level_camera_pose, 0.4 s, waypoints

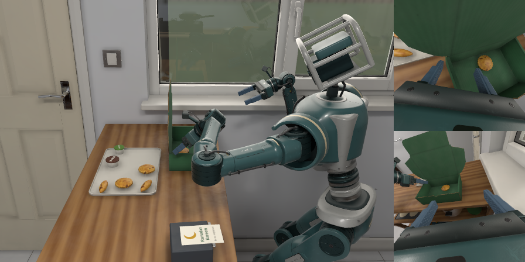R 220 563 1580, -92 38 -14, -14 1 99, 110. L -50 664 1283, -58 73 36, 50 -3 87, 73. Base. Camera 765, 1 42 91, 100 -1 0
R555641645408538486486501599110 L487666571442573536550497587073 B500500500

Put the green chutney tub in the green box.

R555641645408538487486500599110 L478667549442567547560496580073
